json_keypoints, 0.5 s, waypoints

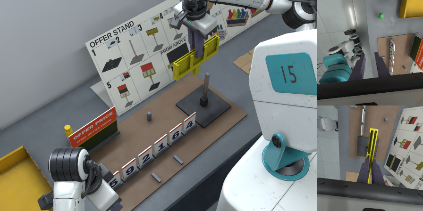R 499 -227 303, -1 -13 -99, 100 -9 0, 10. L 330 295 287, -2 -24 -97, 100 -8 0, 30. Base. Camera -25 497 1146, 43 -45 -78, -73 -68 -1
{"right": {"points": [499.6, -211.1, 422.2, 483.7, -225.9, 303.2, 513.5, -228.6, 303.4]}, "left": {"points": [332.5, 323.5, 403.7, 355.3, 293.2, 287.1, 305.3, 297.0, 287.1]}, "base": [0.0, 0.0, 0.000]}

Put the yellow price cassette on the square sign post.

{"right": {"points": [479.1, -254.5, 407.5, 467.5, -269.2, 288.5, 487.5, -271.1, 288.5]}, "left": {"points": [333.0, 322.7, 403.2, 355.8, 292.6, 286.6, 305.8, 296.5, 286.6]}, "base": [-0.4, 0.0, 0.000]}
